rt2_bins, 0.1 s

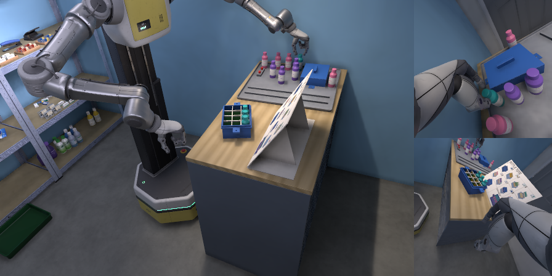R 551 -325 981, 0 0 -100, 34 94 0, 31, tips 13 18 134, 16 83 135, 7 47 80, -11 44 71. L 514 745 937, 1 0 -100, -90 -45 -1, 17, tips 15 -27 134, 16 -74 136, 7 -46 80, -11 -43 71. Base. Camera 1272 -845 1700, -56 54 -62, 75 66 -11

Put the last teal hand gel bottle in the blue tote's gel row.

0 128 128 128 128 128 128 179 128 128 128 128 128 128 128 128 128 128 128 128 128 128 125 128 128 128 221 128 126 128 128 130 128 128 128 128 128 128 128 128 128 128
